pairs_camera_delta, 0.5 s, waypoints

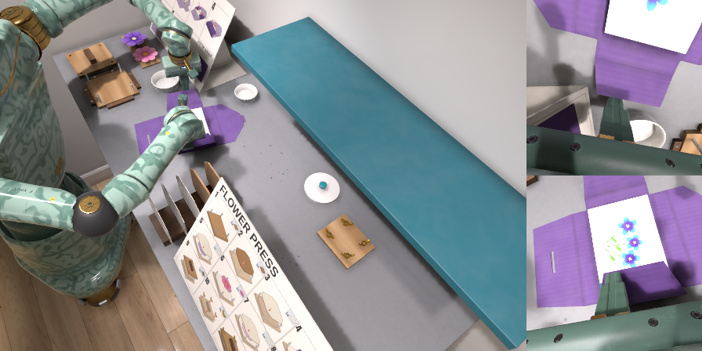R -238 -111 1064, -20 6 98, 95 -25 21, 0. L -261 -300 1180, -8 48 87, -94 24 -22, 0. Base. Camera 870, 5 -55 -83

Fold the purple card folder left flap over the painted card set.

R: position x=-1 y=+3 z=+4 rotation rx=-0.6 ry=+0.0 rz=+0.0 | L: position x=+14 y=+32 z=-16 rotation rx=+4.0 ry=-1.2 rz=+0.8 | base forward=+0 left=+0 turn_left=+0.0
